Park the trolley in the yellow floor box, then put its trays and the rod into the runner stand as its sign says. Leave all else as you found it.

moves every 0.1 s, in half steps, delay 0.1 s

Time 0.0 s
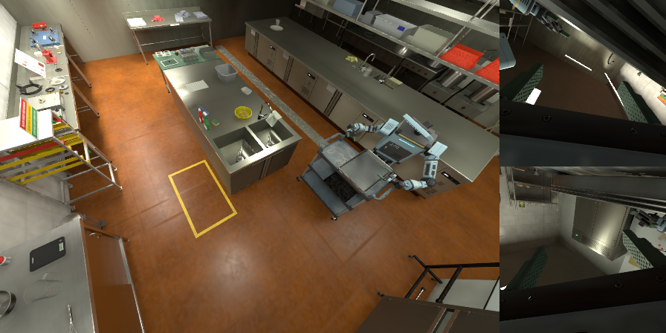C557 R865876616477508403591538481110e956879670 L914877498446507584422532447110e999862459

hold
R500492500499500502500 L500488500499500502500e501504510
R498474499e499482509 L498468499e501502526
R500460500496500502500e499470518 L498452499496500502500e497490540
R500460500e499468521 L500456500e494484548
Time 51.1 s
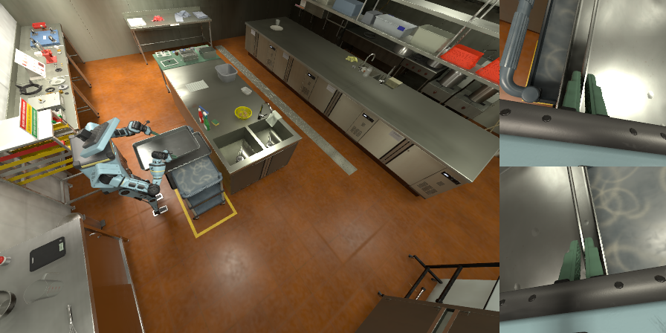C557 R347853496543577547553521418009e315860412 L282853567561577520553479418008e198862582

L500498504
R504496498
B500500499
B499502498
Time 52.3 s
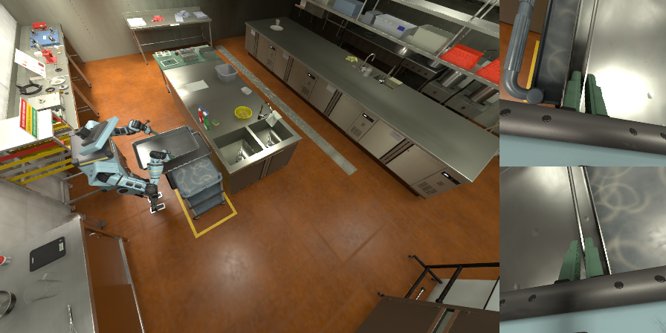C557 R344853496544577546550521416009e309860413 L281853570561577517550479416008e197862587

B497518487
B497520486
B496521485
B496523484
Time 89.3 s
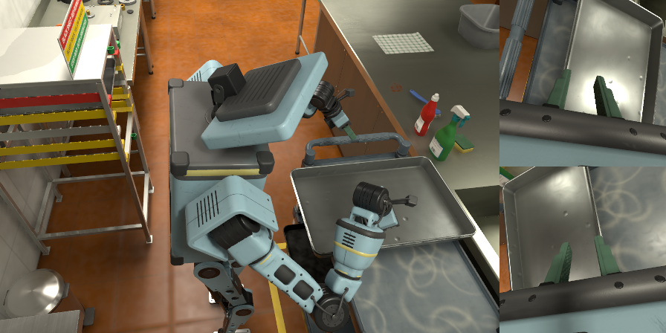C547 R614733417558577527516521404034e555742352 L598733509563577495517479404034e521741552

hold
hold
hold
hold
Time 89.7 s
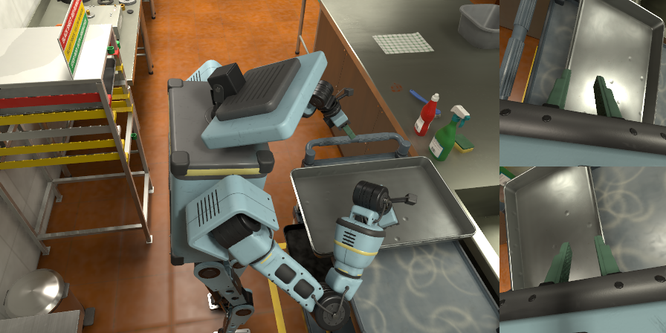C547 R614733417558577527517521404034e556742352 L598733509563577495517479404034e521741552

R526532501 L512532504
R552562505 L521562507
R564578506 L527578508
R564572506 L527572508
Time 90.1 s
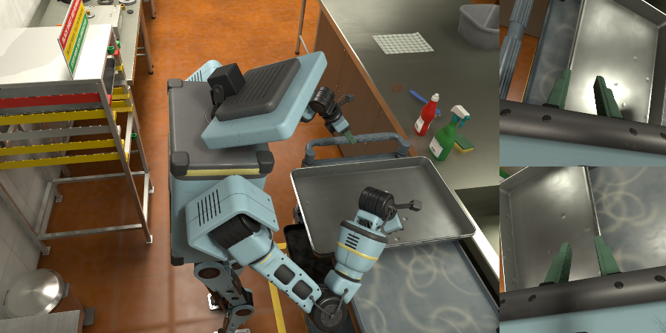C547 R621741417558577527516521404034e554744352 L601742510563577495517479404034e518743552

R562574506 L526574505
R562572506 L524572505
R556570505 L523570507500502500500
R548566504 L519568507
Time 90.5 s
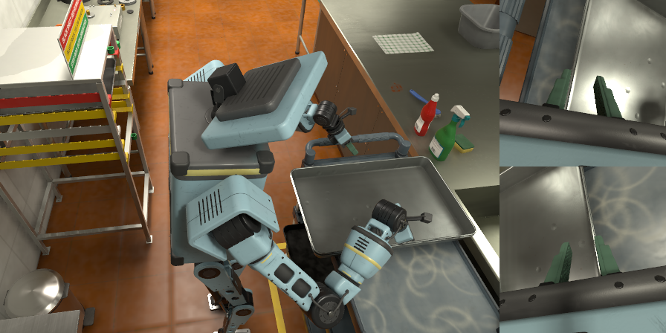C547 R635757418558577527517521404034e553747355 L606758511563577495517479404034e513748551

R530560504 L512560504
R512552502 L504550501
R502530500 L500528500
hold
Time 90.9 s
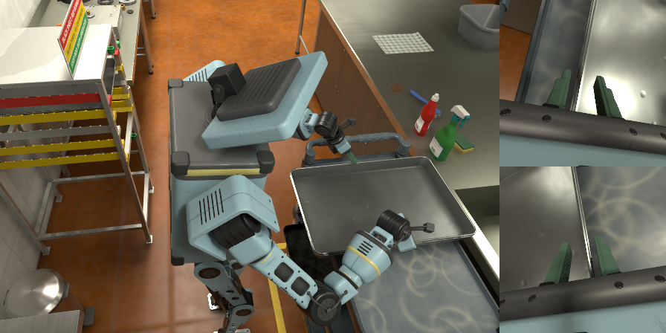C547 R640769419558577527517521404034e552749357 L608770512563578494516479404034e510752549

R500500502 L500500500
hold
hold
hold
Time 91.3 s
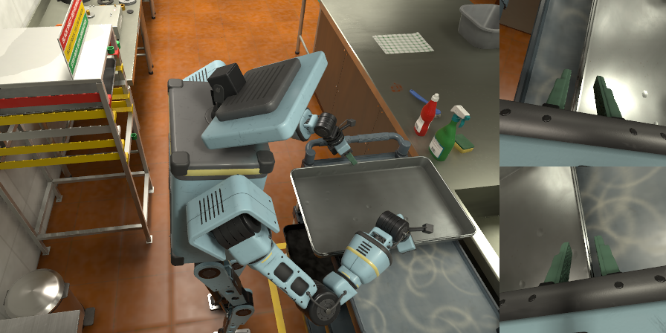C547 R640770419558577527517521404034e551750357 L608770512563577494516479404034e509752549

hold
R500498502
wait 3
R500510500 L502508498
R500518500500502500500 L502516498
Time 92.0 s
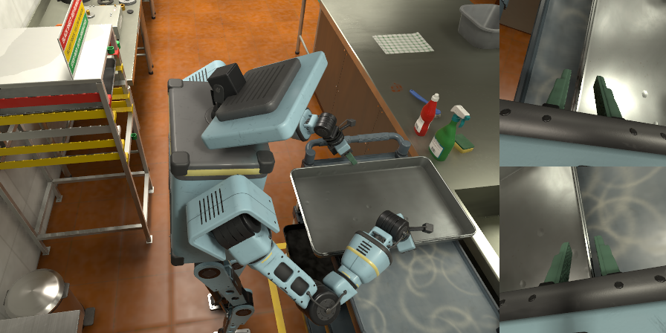C547 R640769419558577527517521404034e552750358 L608770512563577494516479404034e509752549

R498522500 L500522498
R498518500 L500518498500500498500
R500512500 L500510498
L500504500
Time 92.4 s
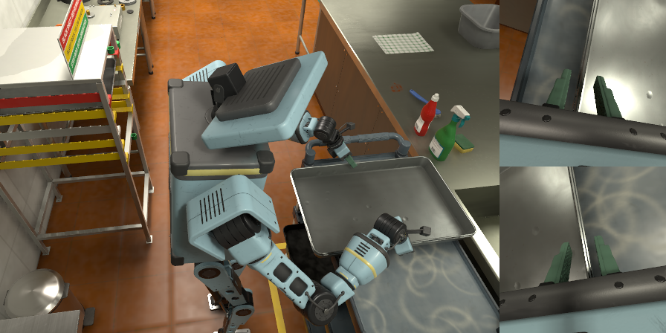C547 R640774419558577526516521403034e550751358 L609774511564577494516479404034e508753548

hold
R500500500500500500466 L500500500500500500466
L500500500
hold
hold
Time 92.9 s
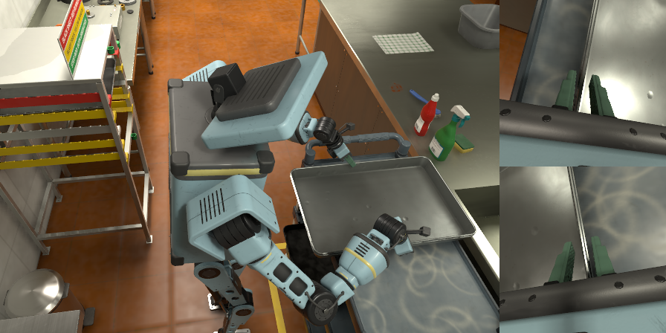C547 R640774419558577526516521403019e550751358 L609774511564577494516479404014e508754548

hold
hold
hold
R500500500
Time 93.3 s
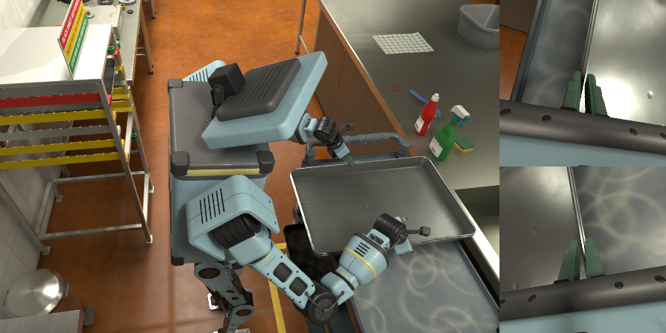C547 R640774419558577526516520403009e550751358 L609774511564577494516479404008e508754548

hold
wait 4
R500472498 L500472500
R500442498 L500442500
R502420500 L502422502
